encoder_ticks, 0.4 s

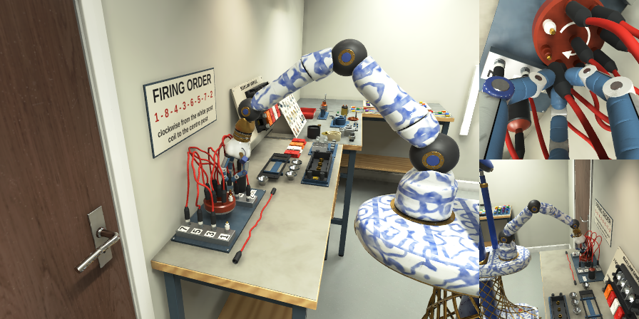R joints 11 39 9 87 -3 38 -5, 654 -36 157, 29 5 -96, 96 2 29, 11, tips 0 -13 146, 13 8 146, -10 6 146. Torso joints 578. Base. Camera 271 894 623, 32 -87 -37, -94 -34 -3
2176,2495,2150,3037,2018,2476,1991,11,0,-13,146,13,8,146,-10,6,146,578,0,0,2048

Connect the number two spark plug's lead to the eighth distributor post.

2173,2498,2147,3039,2015,2467,1994,12,1,8,133,-15,-9,125,15,-7,127,578,0,0,2048
